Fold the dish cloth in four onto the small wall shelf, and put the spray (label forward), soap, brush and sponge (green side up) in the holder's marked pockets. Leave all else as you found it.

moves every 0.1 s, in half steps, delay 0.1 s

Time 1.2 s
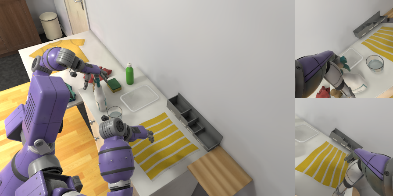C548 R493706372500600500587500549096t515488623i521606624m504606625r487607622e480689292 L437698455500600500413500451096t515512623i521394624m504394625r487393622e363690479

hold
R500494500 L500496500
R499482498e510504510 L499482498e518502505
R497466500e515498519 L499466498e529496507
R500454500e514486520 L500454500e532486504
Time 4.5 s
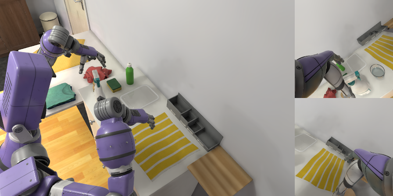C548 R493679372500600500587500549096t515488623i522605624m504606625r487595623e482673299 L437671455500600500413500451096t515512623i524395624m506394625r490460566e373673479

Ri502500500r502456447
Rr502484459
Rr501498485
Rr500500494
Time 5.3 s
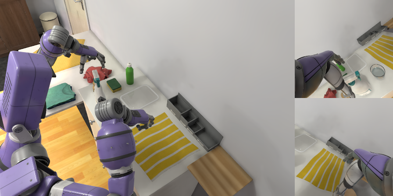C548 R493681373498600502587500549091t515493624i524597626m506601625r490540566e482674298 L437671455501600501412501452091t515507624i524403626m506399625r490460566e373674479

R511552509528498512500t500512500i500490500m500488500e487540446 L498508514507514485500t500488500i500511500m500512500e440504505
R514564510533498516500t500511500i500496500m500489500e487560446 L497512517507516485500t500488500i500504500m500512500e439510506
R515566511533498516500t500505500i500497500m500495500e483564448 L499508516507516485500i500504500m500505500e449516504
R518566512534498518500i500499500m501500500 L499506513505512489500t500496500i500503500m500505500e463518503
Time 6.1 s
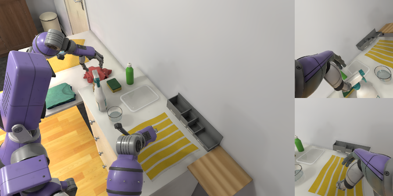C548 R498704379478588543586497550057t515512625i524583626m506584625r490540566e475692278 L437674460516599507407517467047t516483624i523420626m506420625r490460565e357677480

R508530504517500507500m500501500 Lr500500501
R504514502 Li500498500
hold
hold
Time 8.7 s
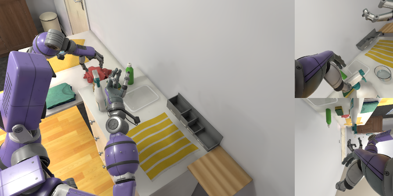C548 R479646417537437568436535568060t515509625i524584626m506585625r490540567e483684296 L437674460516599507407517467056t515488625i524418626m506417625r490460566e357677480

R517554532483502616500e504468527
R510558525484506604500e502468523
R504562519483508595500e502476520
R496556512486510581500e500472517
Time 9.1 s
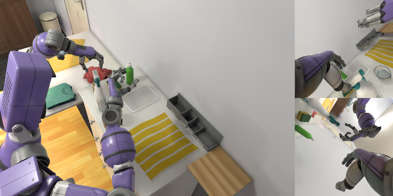C548 R484658424570492571429482568060t515509625i524584626m506585625r490540567e484678301 L437674460516599506407517467056t515488625i524418626m506417625r490460566e357677480

R495558506486512568500e500480517
R492544503487512555500e500482514
R494534502490510541500e501486512
R496522501492506527500
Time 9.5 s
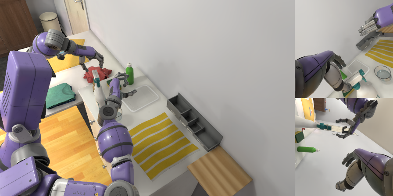C548 R483672425568538563453456577060t515509625i524584626m506585625r490540567e484674305 L437674460516599506407517467056t515488625i524418626m506417625r490460566e357677480

R496512501496504515500
R497506500
R500502500500500500500
R500500500
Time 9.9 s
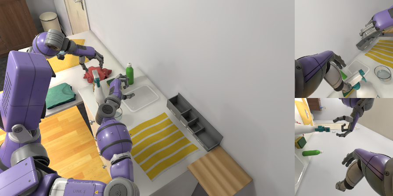C548 R482674425565546560460454579060t515509625i524584626m506585625r490540567e484673306 L437674460516599506407517467056t515488625i524418626m506417625r490460566e357677480

hold
L501506502t500495500i500504500m500504500
L502522503499500498500t500494500i500505500m500505500
L502536503i500505500
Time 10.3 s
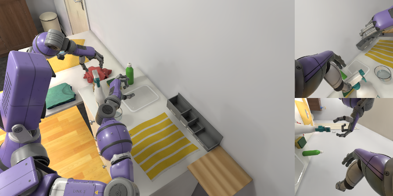C548 R482674425565546560459454579060t515509625i524584626m506585625r490540567e484673306 L437674460516599506407517467054t515488625i523418626m506418625r490460566e357677480

L502546503499502498500t500496500i500505500m500505500
L502546503t500496500i500505500m500505500
L501542502t500496500i500506500m500505500
L503532500t500496500i500506500m500505500
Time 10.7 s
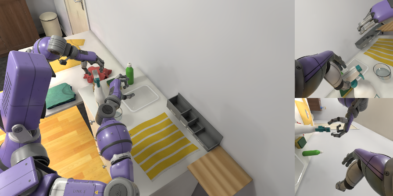C548 R482674425565546560459454579060t515509625i524584626m506585625r490540567e484673306 L437682460517598506407518467042t515482625i523425626m506425625r490460566e352681480

L502518499t500496500i500506500m500505500
Lt500496500i500506500m500505500
Lt500495500i500506500m500505500
Lt499495500i500506500m500505500
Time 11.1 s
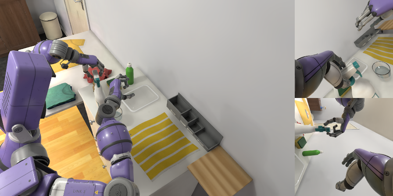C548 R482674425565546560459454579060t515509625i524584626m506585625r490540567e484673306 L438687460517598506407518467030t516477625i523432626m506431625r490460566e350682480

Lt499495500i500506500m500505500
Lt500499500i500506500m500505500
Li500501499m500505500
Lm500505500
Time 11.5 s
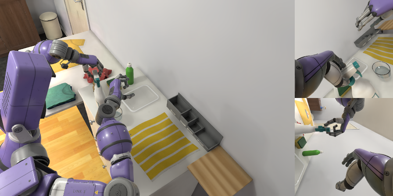C548 R482674425565546560459454579060t515509625i524584626m506585625r490540567e484673306 L438687460517598506407518467022t515474625i524437626m506436625r490460566e350682480

Lt501483495i499509497m500505497r500500499
Lt503466487i497518494m500512493r500500497
Lt505454477i496525490m499519489
Lr500500497
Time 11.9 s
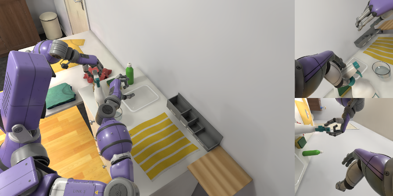C548 R482674425565546560459454579060t515509625i524584626m506585625r490540567e484673306 L438687460517598506407518467019t515472624i524438626m506438625r490460565e350682480

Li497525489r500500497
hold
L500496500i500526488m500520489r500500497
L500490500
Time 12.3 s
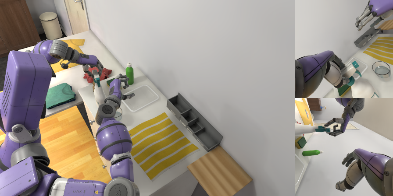C548 R482674425565546560459454579060t515509625i524584626m506585625r490540567e484673306 L438687460517598505407517467017t515471624i523438626m505438625r490460561e350682480

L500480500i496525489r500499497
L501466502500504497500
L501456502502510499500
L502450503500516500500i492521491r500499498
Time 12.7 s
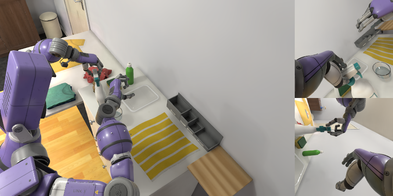C548 R482674425565546560459454579060t515509625i524584626m506585625r490540567e484673306 L438684461517598505407518468017t514472624i528441625m506438625r490459558e351682480

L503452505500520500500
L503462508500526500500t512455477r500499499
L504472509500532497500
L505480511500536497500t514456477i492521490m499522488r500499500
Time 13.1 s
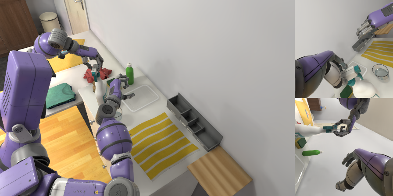C548 R482674425565546560459454579060t515509625i524584626m506585625r490540567e484673306 L439676462517599503403517482016t509471624i528442625m506438625r490458556e354680481

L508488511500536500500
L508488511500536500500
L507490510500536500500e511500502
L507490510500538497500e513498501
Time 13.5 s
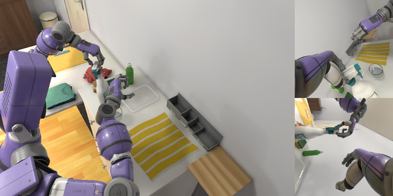C548 R482674425565546560459454579060t515509625i524584626m506585625r490540567e484673306 L440673464517598499402518507017t514472624i520440626m509439625r490457556e356681481

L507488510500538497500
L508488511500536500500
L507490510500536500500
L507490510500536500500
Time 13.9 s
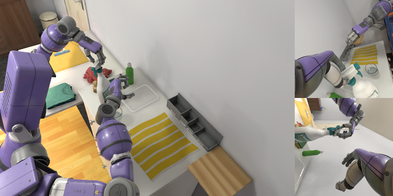C548 R482674425565546560459454579060t515509625i524584626m506585625r490540567e484673306 L442672466517598494408518535017t515472624i520440626m509440624r490457556e362681481

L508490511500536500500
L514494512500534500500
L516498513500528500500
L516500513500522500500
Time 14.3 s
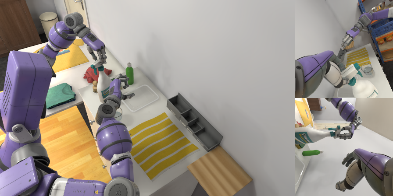C548 R482674425565546560459454579060t515509625i524584626m506585625r490540567e484673306 L444671469515598490418518555017t515472624i520440626m509440624r490457556e368681481

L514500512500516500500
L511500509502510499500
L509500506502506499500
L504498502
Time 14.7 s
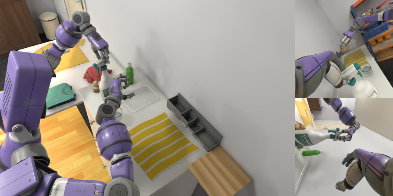C548 R482674425565546560459454579060t515509625i524584626m506585625r490540567e484673306 L447672471514598488426518565017t515472624i520440626m509440624r490457556e375680480

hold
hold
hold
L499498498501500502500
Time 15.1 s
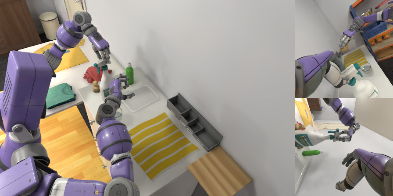C548 R482674425565546560459454579060t515509625i524584626m506585625r490540567e484673306 L448673472514598489427518566017t515472624i520440626m509440624r490457556e375680479

L500500500
L502504499502500503500
L499506498503500505500t509455476m496521488
L500508497505500507500
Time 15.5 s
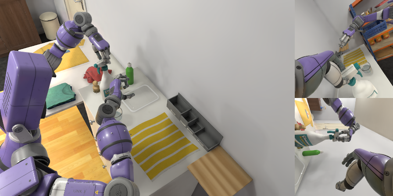C548 R482674425565546560459454579060t515509625i524584626m506585625r490540567e484673306 L448674472512599490427516566017t515472624i520440626m509440624r490457556e376680479

L499508498503500505500
L499504498503500505500t505455476i501525488m499516490
L499502498t501456477i501527487m500514492
Lt498456478m500513493
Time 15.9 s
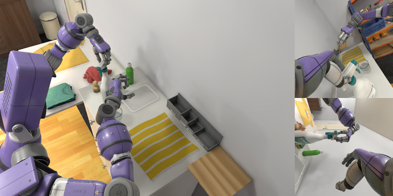C548 R482674425565546560459454579060t515509625i524584626m506585625r490540567e484673306 L448676472508599492426511566016t523472624i519438626m505443623r490457556e376680479

Lt498456477i497524489
Li495521491m499517490
hold
Lm498521488
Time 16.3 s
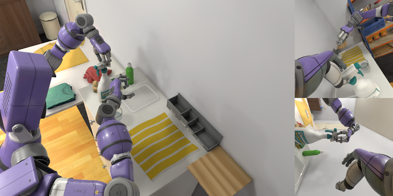C548 R482674425565546560459454579060t515509625i524584626m506585625r490540567e484673306 L448677471508599493426510566017t516472624i525440626m507439625r490457556e376680479

L499498498i497521491m494524486
L499502498t507456478m496523487
L499506498m501517491
L498510497i495519492m501518491
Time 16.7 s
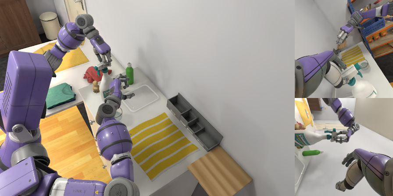C548 R482674425565546560459454579060t515509625i524584626m506585625r490540567e484673306 L448678471508599493426510566017t515472624i526440626m504439624r490457556e376681479

L498514497
L498518497
L498518497e485504503
L498514497i496521491m500519490
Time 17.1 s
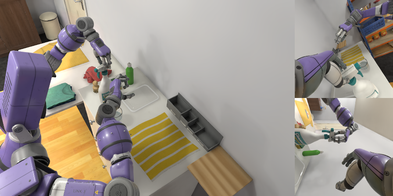C548 R482674425565546560459454579060t515509625i524584626m506585625r490540567e484673306 L447681471508599493426510566017t515472624i525439626m505439625r490457556e374683480

L498508497
L498504497
Lt506456477i493517493m496522487
Lm495524486
